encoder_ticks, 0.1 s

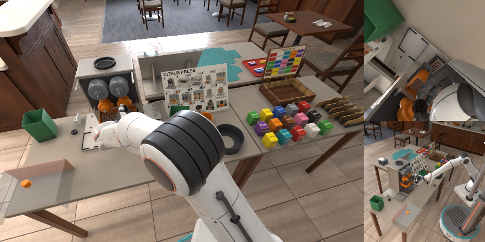R joints -69 38 94 101 -34 114, 496 664 227, 82 58 0, 5 -7 -100, 24, tips 21 42 176, 34 89 178, 9 86 177, -15 61 79, -31 60 72. Torso joints 501. Base. Camera 15 187 826, 63 23 -74, 34 -94 0
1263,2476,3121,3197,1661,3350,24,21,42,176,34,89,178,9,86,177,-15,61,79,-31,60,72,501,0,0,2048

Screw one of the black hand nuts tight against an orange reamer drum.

1263,2478,3119,3196,1655,3349,11,21,44,176,34,88,177,9,85,177,-15,62,79,-30,59,73,502,0,0,2048
